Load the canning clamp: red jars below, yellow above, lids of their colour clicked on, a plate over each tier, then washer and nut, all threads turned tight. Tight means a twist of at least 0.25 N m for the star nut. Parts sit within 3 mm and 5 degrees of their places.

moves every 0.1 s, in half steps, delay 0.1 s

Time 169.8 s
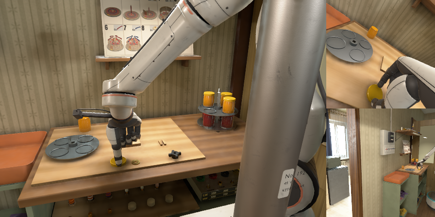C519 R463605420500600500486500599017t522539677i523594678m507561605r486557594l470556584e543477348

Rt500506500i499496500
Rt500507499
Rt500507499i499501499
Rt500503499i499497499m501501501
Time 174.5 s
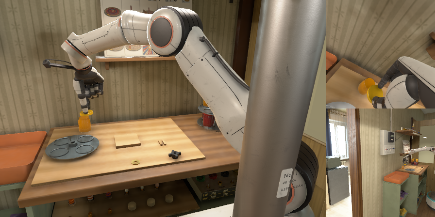C519 R415582481501600499486502599014t521543677i521592678m510564589r486561579l469560572e502508385

R479530531t502513497i502488497
R491526514t502515496i502486496
R498524504t502517496i503484496
R502520499t501515496i502486496
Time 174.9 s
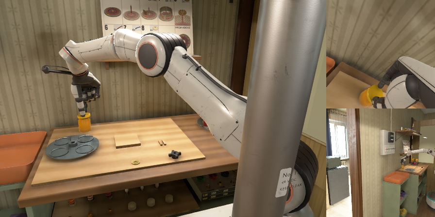C519 R410588487501600498486502599014t521543677i521592678m510564589r486561579l469560572e499515389

R503518497t501511497i501490497
R503524497t501513497i501488497
R503530497t502515496i502486497
R503530497t502517495i502485496
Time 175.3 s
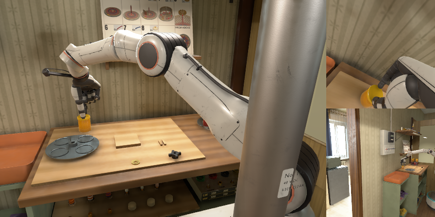C519 R410589487499600500486500599014t520542677i521592678m510564589r486561579l469560572e499515389

Rt503520495i503483496
Rt503521494i503481494
Rt503522494i503480494
hold
R503516497
R503504497
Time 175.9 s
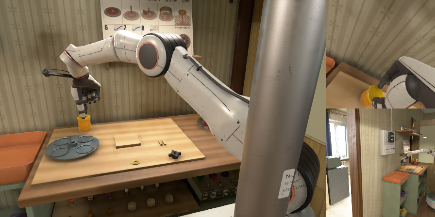C519 R410589487500600500486500599014t520542677i521592678m510564589r486561579l469560572e499515389

R503498497
R506488498
R514476498500502500500
R527464500t503520495i503482495
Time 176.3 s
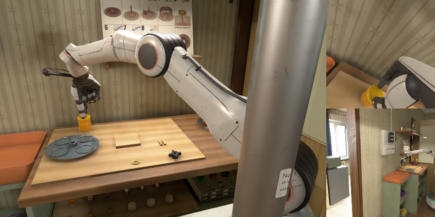C519 R411588487500600499487501599014t520543677i521592678m510564589r486561579l469560572e499514389

R554464504498504501500t503522494i503480494
R580470507498506501500
R601474510500508500500
R607476510500508500500
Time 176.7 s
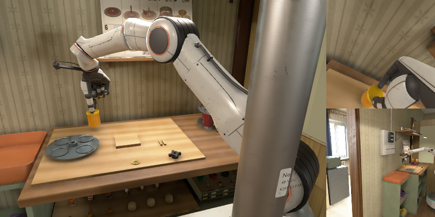C519 R424583489499600499490501599014t521543677i521592678m510564589r486561579l469560572e506507387

R607478510500508500500
R610480510499508498500
R606480509499508498500
R604480510499508498500
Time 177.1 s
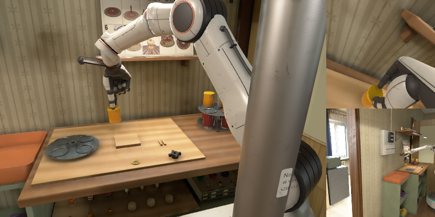C519 R449578491499600499497501600014t521543677i521592678m510564589r486561579l469560572e522493381

R608480512500508497500
R608480512500508497500
R606480509500508500500
R607480510500508500500
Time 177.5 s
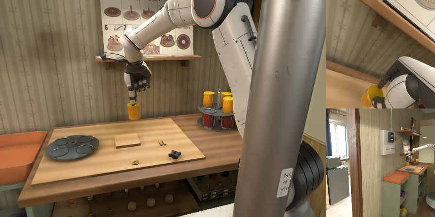C519 R472575494499600499503501600014t521543677i521592678m510564589r486561579l469560572e532486377

R601480510499508498500
R596482509499508498500
R593482509500508497500
R589482507500508497500
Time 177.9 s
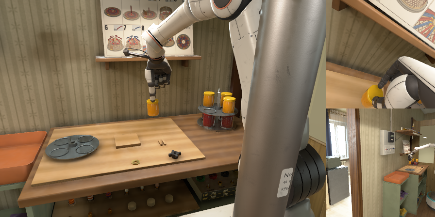C519 R494571496499600499508501600014t520543677i521592678m510564589r486561579l469560572e540483373

R589482507500508497500
R590482509500506500500
R593482509500506500500
R599482510500508497500
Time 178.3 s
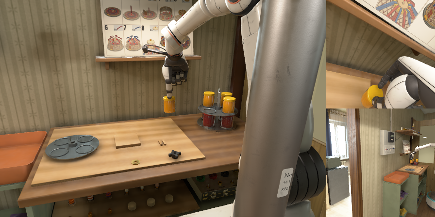C519 R513568499498600499513501599014t521543677i521592678m510564589r486561579l469560572e546481370

R601482510500508497500
R604480510500508500500
R606480509500508500500
R607482510500508497500
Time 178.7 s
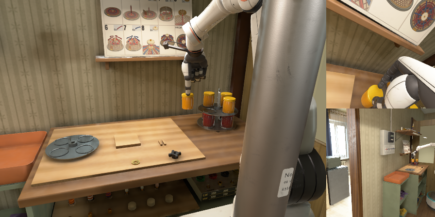C519 R535565501498600499519501598014t520543677i521592678m510564589r486561579l469560572e551480368

R601484510500508497500
R592484508502508499500
R573486505502506499500
R547490502500504497500
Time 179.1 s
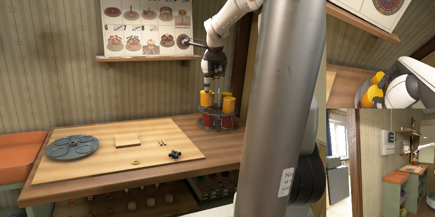C519 R555562503498600500524501597014t520543677i521592678m510564589r486561579l469560572e555480368

R521494500
hold
hold
hold
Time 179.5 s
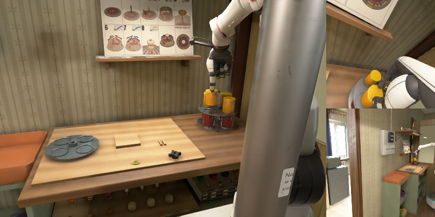C519 R558562504499600499525501597014t520543677i521592678m510564589r486561579l469560572e555480369

hold
hold
hold
R497498497
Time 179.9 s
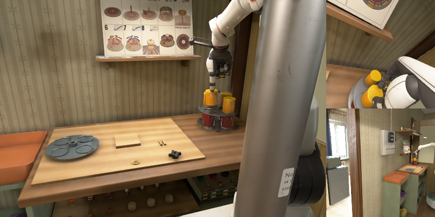C519 R558562504500600499525501597014t521543677i521592678m510564589r486561579l469560572e555480369

hold
hold
hold
hold
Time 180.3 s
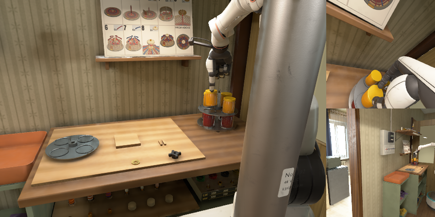C519 R557562504500600499525501597014t521543677i521592678m510564589r486561579l469560572e555480369

R496514498500500503500
R492530499
R493536498
R496528498
